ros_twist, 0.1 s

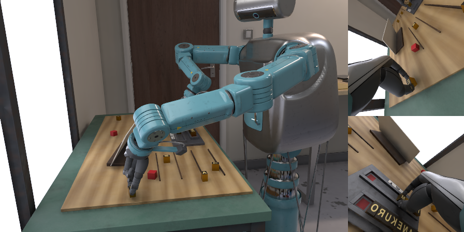R 441 -72 46, 0 -1 -100, 100 -3 0, 9, tips 16 29 124, 16 61 125, 6 45 63. L 630 421 40, 26 6 -96, -23 97 0, 8, tips 15 -29 124, 16 -61 125, 7 -44 72. Base. Camera 587 1141 401, -10 -97 -24, -99 12 -4

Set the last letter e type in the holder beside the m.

right_twist: {linear: {x: -0.005, y: 0.007, z: -0.007}, angular: {x: 0.00, y: 0.00, z: 0.00}}
right_gripper: {position: 0.000}
right_thumb: {thumb_x: 0.000, thumb_y: 0.000, thumb_z: 0.000}
right_index: {index_x: 0.000, index_y: 0.000, index_z: 0.000}
right_middle: {middle_x: 0.000, middle_y: 0.000, middle_z: 0.000}
left_twist: {linear: {x: -0.001, y: 0.001, z: 0.063}, angular: {x: 0.00, y: 0.00, z: 0.00}}
left_gripper: {position: 0.000}
left_thumb: {thumb_x: 0.000, thumb_y: 0.000, thumb_z: 0.000}
left_index: {index_x: 0.000, index_y: 0.000, index_z: 0.000}
left_middle: {middle_x: 0.000, middle_y: 0.000, middle_z: -0.009}
cmd_vel: {linear: {x: 0.000, y: 0.000}, angular: {z: 0.00}}
